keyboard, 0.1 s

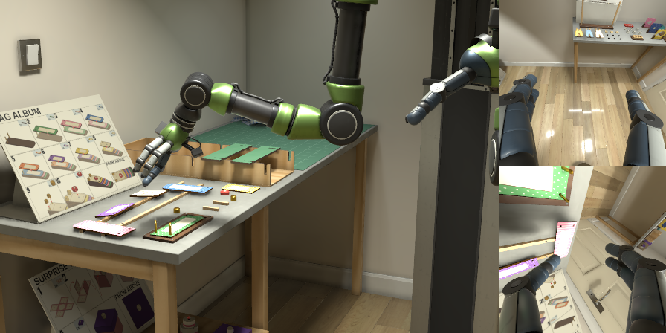R -249 406 1582, -56 70 -44, 0 -53 -85, 66, tips 0 -42 146, 12 41 147, -12 41 147. L 281 151 855, -43 57 -70, -85 -1 52, 126, tips 0 75 145, 12 -74 147, -12 -74 147. Base. Camera 547, 0 24 97, 100 0 0

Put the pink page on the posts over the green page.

R> a4 f1 s1 k7 e7 j1
